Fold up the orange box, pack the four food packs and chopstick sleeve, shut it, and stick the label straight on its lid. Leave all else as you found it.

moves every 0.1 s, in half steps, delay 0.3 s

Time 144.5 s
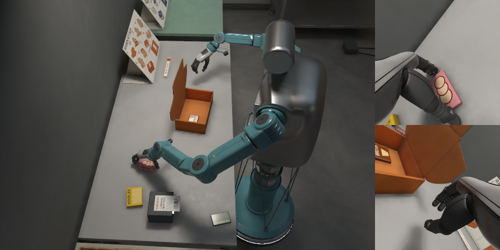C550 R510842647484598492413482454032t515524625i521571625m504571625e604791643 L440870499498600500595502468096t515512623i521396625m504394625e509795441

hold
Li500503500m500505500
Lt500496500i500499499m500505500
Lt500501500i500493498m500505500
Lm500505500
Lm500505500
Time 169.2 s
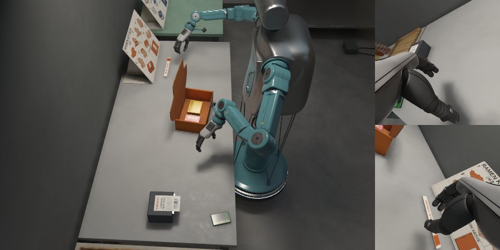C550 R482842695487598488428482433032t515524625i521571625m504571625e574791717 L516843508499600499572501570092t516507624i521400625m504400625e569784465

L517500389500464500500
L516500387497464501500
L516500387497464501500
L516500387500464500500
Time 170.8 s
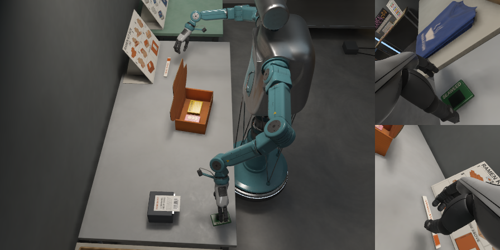C550 R482842695487598488428482433032t515524625i521571625m504571625e574791716 L527852426500600499481501598092t516507624i521400625m504400625e581759457

hold
hold
hold
L498500499
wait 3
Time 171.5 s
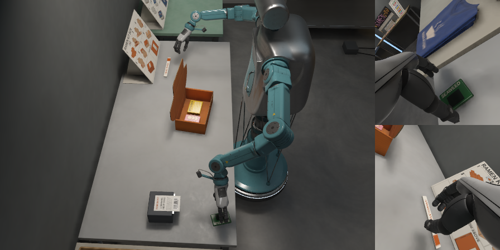C550 R482842695487598488428482433032t515524625i521571625m504571625e574791716 L527852426501600498480502598092t516507624i521400625m504400625e580761458

L503524495t500494500i500506500m500505500
L508550491500498500500
L509564489i500505500m500505500
L508562491i500501500m500501500
L506554494t500494501i500504501m500502500
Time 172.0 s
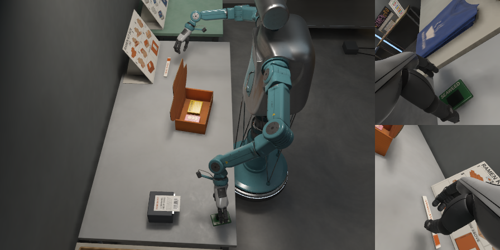C550 R482842695487598488428482433032t515524625i521571625m504571625e574791716 L527854425501600498480502598089t516506624i521402625m504401625e580762458

L502544497t500498500i500501500m500501500
L500526500t500494501i500504501m500502500
Lt500490500i500506500m500503500
Lt500501500i500499500m500501500
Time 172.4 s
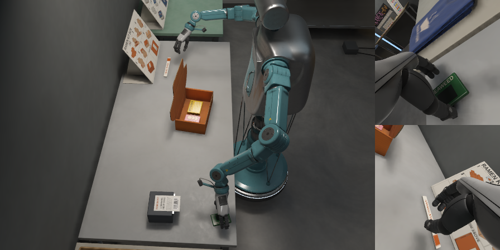C550 R482842695487598488428482433032t515524625i521571625m504571625e574791716 L529865424501600499479501598080t516501624i521406625m504405625e578771459

Li500496499
Lt500505499
Lt500498500i500503500m500505500
Lt500497500i500505500m500505500
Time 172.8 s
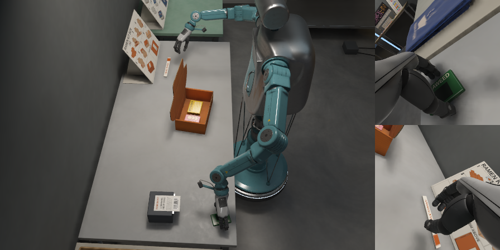C550 R482842695487598488428482433032t515524625i521571625m504571625e574791716 L529870424500600499479501598071t515496625i521412626m504408625e577774460

Lt500495500i500505500m500505500
Li500504500m500505500
Lt500495500i500505500m500505500
Lt500495500i500505500m500505500
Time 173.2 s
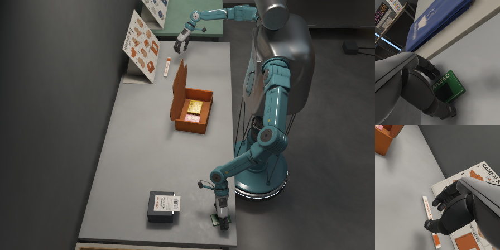C550 R482842695487598488428482433032t515524625i521571625m504571625e574791716 L529870424500600499479501598071t515498624i521411626m504411625e577774460

Lt500494500i500505500m500505500
Li500505500m500505500
Lt500494500i500505500m500505500
Lt500494500i500505500m500505500
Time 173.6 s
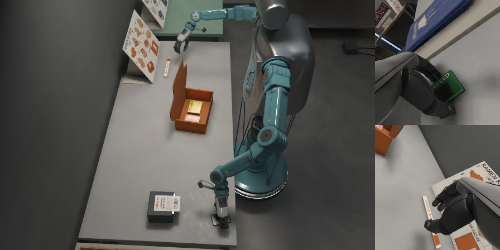C550 R482842695487598488428482433032t515524625i521571625m504571625e574791716 L529870424500600499479501598064t515495624i521417625m504416625e577774460

Lt500494500i500505500m500505500
Lt500494500i500505500m500505500
Lt500496501i500501500m500501500
Lt500491500i500504499m500501499
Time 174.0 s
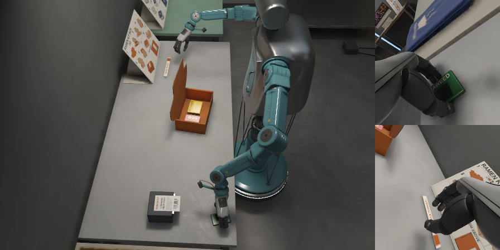C550 R482842695487598488428482433032t515524625i521571625m504571625e574791716 L529870424500600499479501598055t515493624i521422625m504422625e577774460

Lt501486499i500507499m500503499
Lt501484499i500508499m500504499
L501494498t501484499i500508499m500505499
L501480498t501484499i500509499
L500460500m500506499
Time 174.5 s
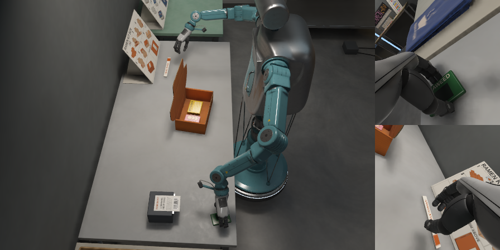C550 R482842695487598488428482433032t515524625i521571625m504571625e574791716 L529870424500600499479501598052t515491624i521425625m504424625e577774460

L500442500
L500438500500498500500
L500448500
L500466500
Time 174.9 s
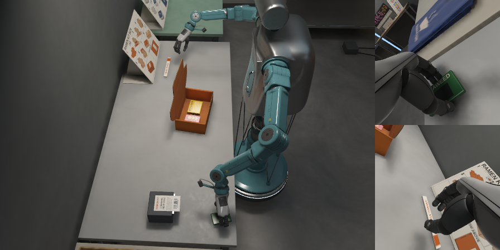C550 R482842695487598488428482433032t515524625i521571625m504571625e574791716 L529866424501600498479502598051t515490624i522425626m504424625e578770459

hold
L500496500
hold
hold
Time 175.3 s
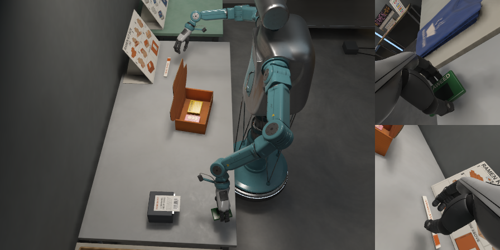C550 R482842695487598488428482433032t515524625i521571625m504571625e574791716 L529855424501600498478502598051t515490624i522425626m504424625e580762458

L499466502500512500500
L498436511500524500500
L493440543500532500500
L488466578500534500500
L485486597500534500500
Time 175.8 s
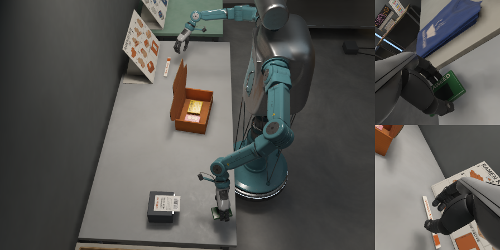C550 R482842695487598488428482433032t515524625i521571625m504571625e574791716 L529854424501600499479502598051t515491624i522425626m504424625e581759458

L484496606500534500500
L483500611502534501500
L483500611503534499500
L484502609503534499500
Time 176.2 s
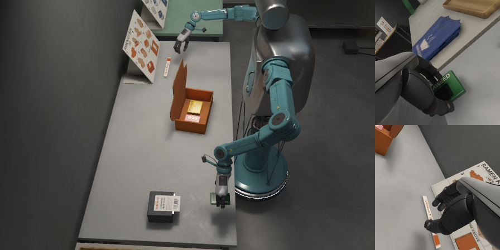C550 R482842695487598488428482433032t515524625i521571625m504571625e574791716 L527843437500600498505502600051t515491624i522425626m504424625e584749458

L484502609500534500500
L483502611500534500500
L481500610500536500500
L481500610502534501500
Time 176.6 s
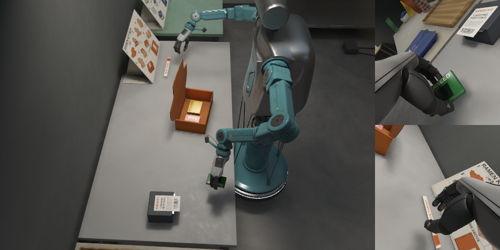C550 R482842695487598488428482433032t515524625i521571625m504571625e574791716 L523843460500600498529502596051t515491624i522425626m504424625e583752457

L483500611503534499500
L484502609501534498500e467574517
L483502608500534500500
L481500610500534500500
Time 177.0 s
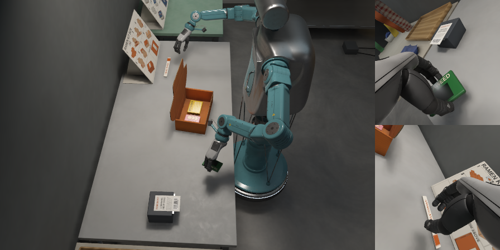C550 R482842695487598488428482433032t515524625i521571625m504571625e574791716 L520843484499600498552502585051t515491624i522425626m504424625e579764458

L483500611500534500500
L483500611500534500500
L483500611502536501500
L483500611502536501500e450556556
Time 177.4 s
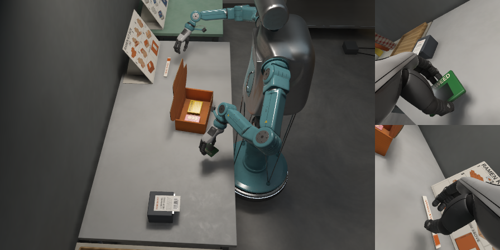C550 R482842695487598488428482433032t515524625i521571625m504571625e574791717 L516843507499600498572502570051t515491624i522425626m504424625e572781463

L484502609500534500500e446550561
L483500608500534500500e446546565
L483500611501534498500e448540569
L483500611501534498500e450532570
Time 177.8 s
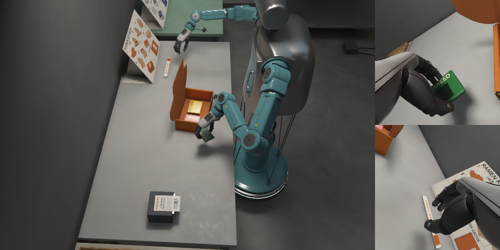C550 R482842695487598488428483433032t515524625i521571625m504571625e574791717 L513843530498600499587502549051t515491624i522425626m504424625e562796474

L484500609502534501500e453526572
L484500609502534501500e456520572
L483500608502534501500e458514573
L481500610500534500500e459508574
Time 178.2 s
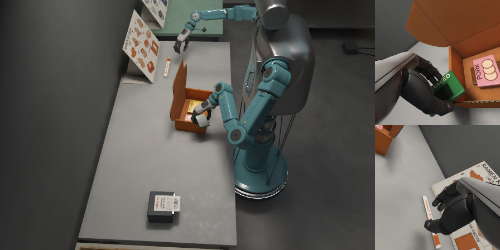C550 R482842695487598488428482433032t515524625i521571625m504571625e574791717 L509843553499600499596501526051t515491624i522425626m504424625e551804489

L484500609500534500500e461504575
L484502609502534501500e465500573
L484510602503532499500
L488538571503524499500
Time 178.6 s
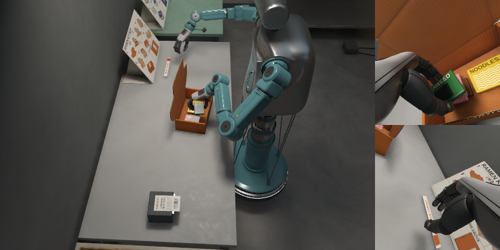C550 R482842695487598488428483433032t515524625i521571625m504571625e574791717 L506843573498600499600502505051t515491624i522425626m504424625e541807505

L495568537502512501500
L500582512502504501500
L502576501
L501560498e514512497
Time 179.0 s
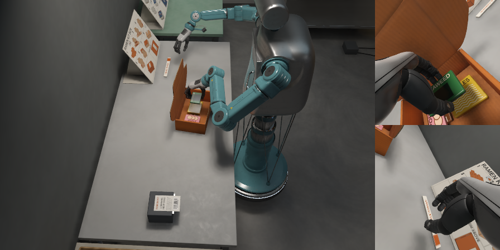C550 R482842695487598488428482433032t515524625i521571625m504571625e574791717 L503847596499600500598501480051t515490624i522425626m504424625e536808518

L499544497500500500500
L499524497
hold
hold
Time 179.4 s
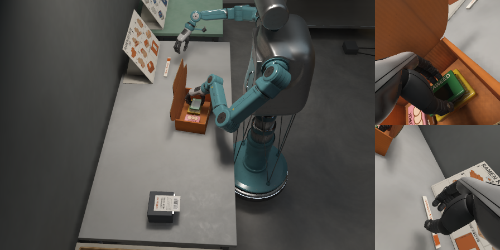C550 R482842695487598488428482433032t515524625i521571625m504571625e574791717 L503862598498600500598502478051t515491624i522425626m504424625e540812519

hold
R485506497501516498500t500494500i500505500m500505500 Lt501492499i499505499m500503499
R468512494502532494500 Lt500501500i500501500m500501500
R460514491503538492500 Li500499500m500499500
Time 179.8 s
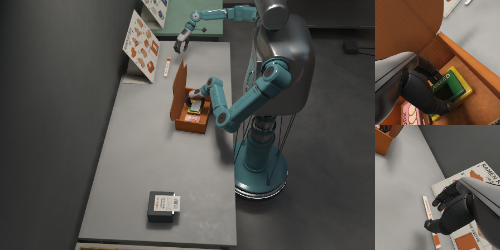C550 R482842695487598488428482433032t515524625i521571625m504571625e574791717 L503864597498600500598502478051t515490624i522425626m504424625e541813519

R461516494503540492500i500502500m500502500 L500498500t500501500i500498500m500498500
R461516494502540494500 L500480500t500501500i500497500m500497500
R461516494503540495500 L500456500t500502500i500497500m500497500
R462516492503538495500 L498430499t500507500i500488500m500489500
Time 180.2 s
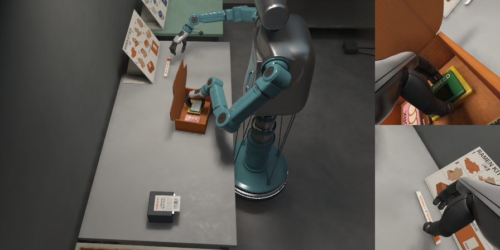C550 R476845694490599492415487450043t515518625i521576625m504576625e572792715 L503864597498600500598502478054t515493624i521424626m504423626e541813519

R461514494502540494500 L500416500t500505500
R461516494503540492500 L499422502t500502500e475474503
R461516494503540492500 L499440502t500498500
R461516494504540493500 L500466500
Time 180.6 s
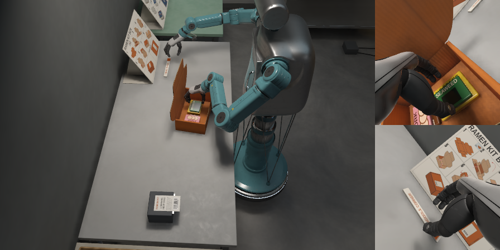C550 R468848693492600496403492476043t515518625i521576625m504576625e566794712 L503854597498600500598502478066t515497624i521415626m504416626e539811519

R466514494503536495500
R479508496502522497500 L500498500
R492504497501510498500
hold
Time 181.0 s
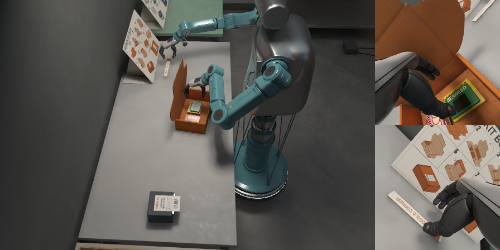C550 R460852692497600499400497504043t515518625i521576625m504576625e558797704 L503843597498600500598502478070t515496624i521411626m504411625e535807519

hold
hold
R499526502500498500500
R497550501
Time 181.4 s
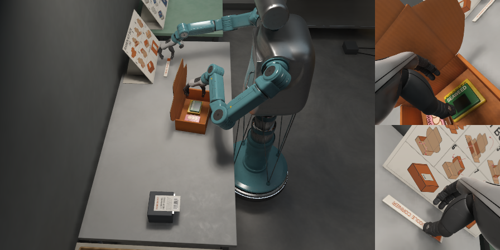C550 R458852691498600500401498511043t515518625i521576625m504576625e555798701 L503843597498600500598502478070t515496624i521411626m504411625e535807519

R497564498
R495562497
R498554499
R500542500
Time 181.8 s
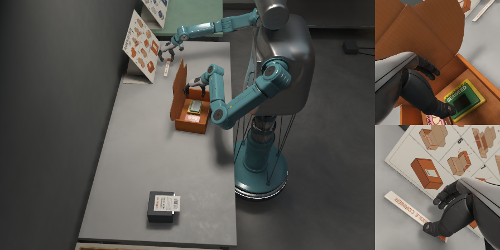C550 R458859692499600500401499510043t515518625i521576625m504576625e554799699 L503843597498600500598502478070t515496624i521411626m504411625e535807519

R500524500
R500510500
hold
hold
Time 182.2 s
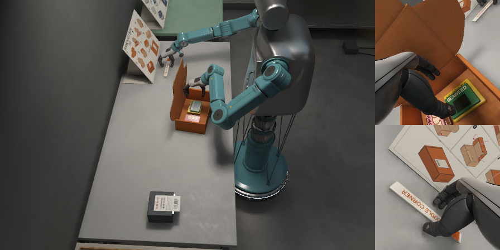C550 R458869691499600500401499510043t515518625i521576625m504576625e552802694 L503843597498600500598502478070t515496624i521411626m504411625e535807519

Rt500506500i500495500m500495500
hold
Ri500495500m500495500
Rt500506500i500495500m500495500
Ri500495500m500495500
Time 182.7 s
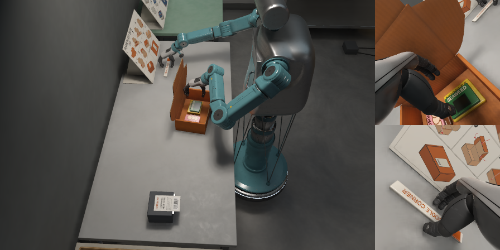C550 R458870691499600500401499510043t515517625i521575625m504575625e552803693 L503843597498600500598502478070t515496624i521411626m504411625e535807519

Rt500506500i500495500m500495500
Rt500506499i500495500m500495500
Rt500507499i500495500m500495500
Rt500506500i500495500m500495500
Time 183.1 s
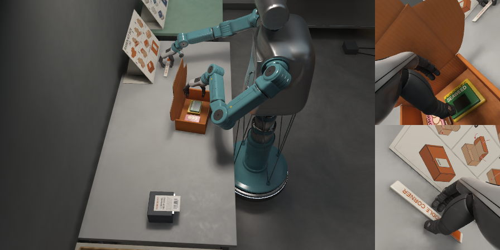C550 R458869691499600500401499510030t515523625i521567625m504568625e552803693 L503843597498600500598502478070t515496624i521411626m504411625e535807519

Rt500505500i500495500m500495500
Rt501501500i500499500m500499500
Rt501506498i500496498m500499499
Rt501511496i500494497m500498498
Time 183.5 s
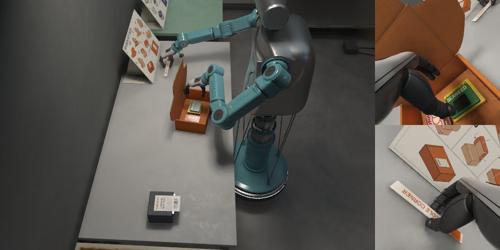C550 R458870691499600500401499510020t515527625i521562626m504562625e552803693 L503843597498600500598502478070t515496624i521411626m504411625e535807519

Rt501514496i500492497m500496498
R500494500
R500478500i499492498
R500458500
R500442500
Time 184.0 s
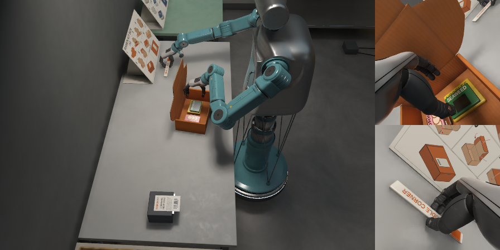C550 R458870691499600500401499510018t515529624i521561625m504562625e552803693 L503843597498600500598502478070t515496624i521411626m504411625e535807519

R500440500
R500448500
R500466500
R499484502
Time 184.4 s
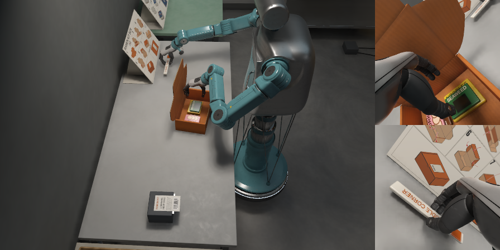C550 R458862691498600500401498511017t515529624i521561625m504562625e553801696 L503843597498600500598502478070t515496624i521411626m504411625e535807519

R500496500
hold
hold
R532490492500492504500 L496500469502502501500
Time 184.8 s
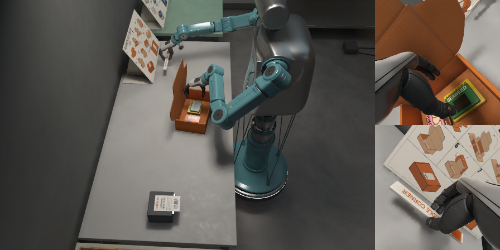C550 R458854691498600500401498510017t515529624i521561625m504562625e554799699 L503843597498600500598502478070t515496624i521411626m504411625e535807519

R563480484499484509500e567496558 L491498437501504503500
R589470477500478512500 L490498412502504504500
R598468473499476513500 L488498401502504504500e527474399
R602466471499474513500 L486500396501504506500e535464394
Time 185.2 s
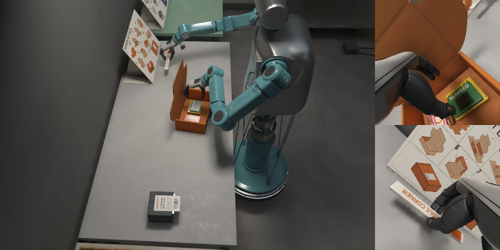C550 R462853690496600500400496507017t515529624i521561625m504562625e557799701 L502843593498600501597502477070t515496624i521411626m504411625e535807517

R603466469497474512500 L486498396500506504500
R604466472496474514500 L487500394501506503500
R601468473497476512500 L487500394502504504500
R588472474498478511500 L486498396502504504500
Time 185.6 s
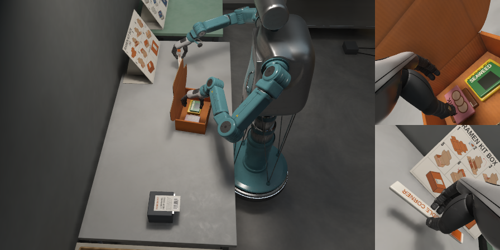C550 R481846685486599498401486490017t515529624i521561625m504562625e576794715 L499843573494600502596506474070t515496624i521411626m504411625e541802496

R569478478497482508500 L485498395501506506500
R539488487498488503500 L485500395
R515496495 L484500396502504504500
L474500404501506506500
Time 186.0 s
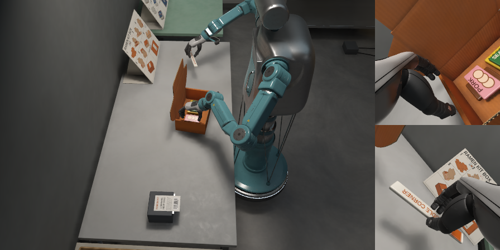C550 R500840679478597494406477475017t515529624i521561625m504562625e592780725 L496842551491600503595509471070t515496624i521411626m504411625e552792477

R501502498500500500500 L462498416502508508500
L448498447502510508500e500474493
R500500500 L443500477503508507500
L462500497502504504500
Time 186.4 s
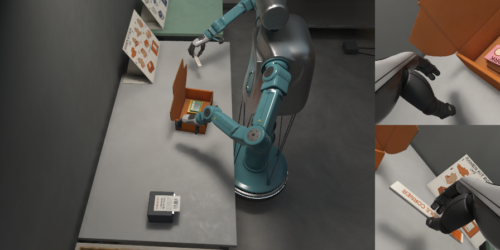C550 R504839678477597493407476472017t515529624i521561625m504562625e594774727 L492842530488599505593513467070t515496624i521411626m504411625e564780465

L486500500
hold
hold
hold
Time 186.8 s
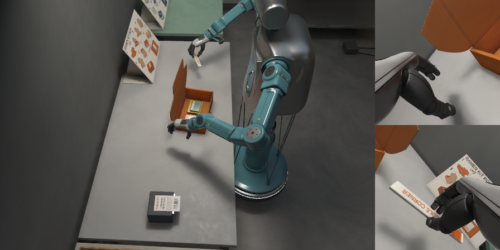C550 R504839678477597493407476472017t515529624i521561625m504562625e594774726 L482842525484599507591517463070t515496624i521411626m504411625e563777465

B499505496
B498516487
B497532474
B495544464
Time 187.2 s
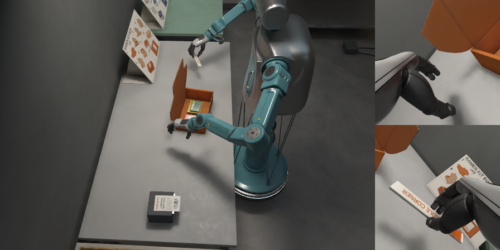C550 R504839678477597493407476472017t515529624i521561625m504562625e594774726 L482842525484598507591517463070t515496624i521411626m504411625e563777465

B495550460
B495549461
B496540467
B497526478
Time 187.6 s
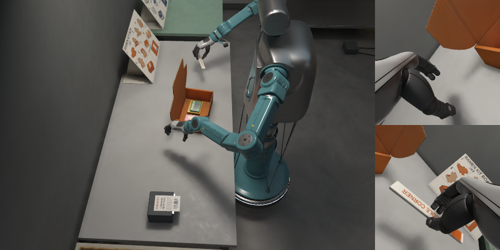C550 R512839671477597495405476480017t515529624i521561625m504562625e604774715 L478842521485598508588517455070t515496624i521411626m504411625e554777456

hold
hold
R498502499 B500500500
R492502468499504497500
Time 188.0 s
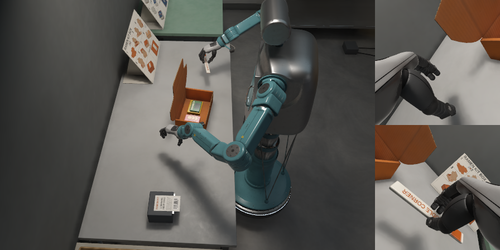C550 R520838663476597497404476488017t515529624i521561625m504562625e617774696 L473842517486598510584517448070t515496624i521411626m504411625e542777444

R484502433500508496500
R477506411500512493500
R475508403499512490500
R473506394499512490500
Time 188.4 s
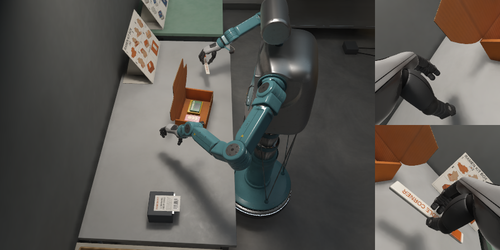C550 R519839661477597497403477489017t515529624i521561625m504562625e617777695 L473842517486598510583517448070t515496624i521411626m504411625e541777444

R471504391500514493500
R472504392500514493500
R473504394501514491500
R473506394501512491500e417556408
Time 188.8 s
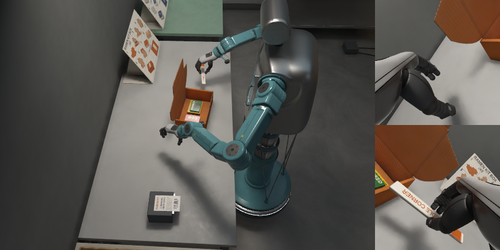C550 R514840641483599498402483498017t515529624i521561625m504562625e607800685 L473842517486598510583517448070t515496624i521411626m504411625e541777444

R472506392499512490500e419542405
R473506394498514492500e425534399
R473506394498514492500e431526396
R473508394500512493500e437514395
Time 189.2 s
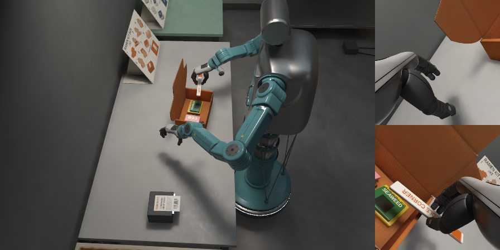C550 R508842616489599500401489508017t515529624i521561625m504562625e590816666 L473842517486598510583517448070t515496624i521411626m504411625e541777444

R475512398500512493500e447504401
R481538426500510493500
R488564456
R496576481
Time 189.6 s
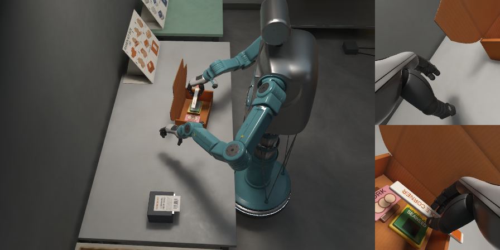C550 R502843594496600500402496518017t515529624i521561625m504562625e575822645 L473842517486598510583517448070t515496624i521411626m504411625e541777444

R500570496
R502558501
R500542500
R500524500
